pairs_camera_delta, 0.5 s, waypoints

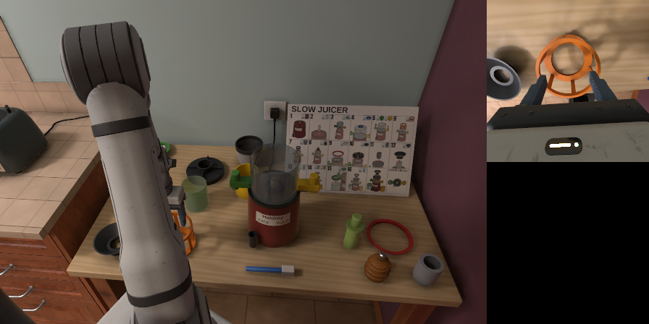R -210 167 913, 4 77 64, 99 3 -11, 71. Base. Camera 816, -4 -77 -64

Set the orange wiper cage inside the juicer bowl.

position x=+1 y=+11 z=+10 rotation rx=+0.4 ry=+0.2 rz=-0.2 grip=+4 | base forward=+0 left=+0 turn_left=+0.0
